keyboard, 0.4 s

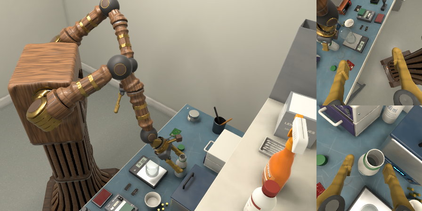R 133 965 675, 67 74 -11, -16 0 -99, 69. L -102 832 855, 0 73 -68, -100 0 -1, 100. Camera 1910, 3 68 73, 100 -4 0

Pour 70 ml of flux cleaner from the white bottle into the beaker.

R> d5 f6 s1
